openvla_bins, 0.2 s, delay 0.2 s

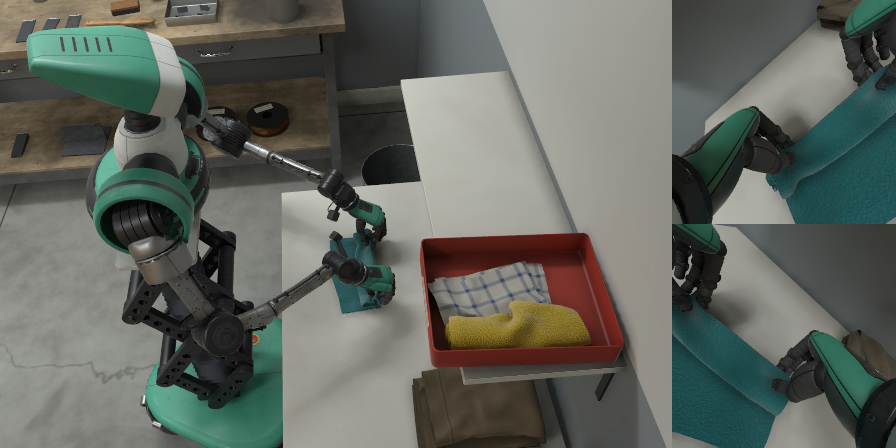R 114 179 1749, 6 60 80, 97 -23 10, 8, tips 15 29 125, 20 52 126, 3 52 126, -12 48 122, -28 49 109. L 102 50 1863, 7 74 67, -99 -4 16, 4, tips 16 -32 126, 22 -52 126, 4 -52 126, -13 -48 122, -28 -49 109. Base. Camera 2241, -6 -67 -74

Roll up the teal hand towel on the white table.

126 124 124 127 141 119 0 128 128 128 128 128 128 128 128 128 128 128 128 128 128 128 127 123 123 129 138 117 0 128 128 128 128 128 128 128 128 128 128 128 128 128 128 128 128 128 128
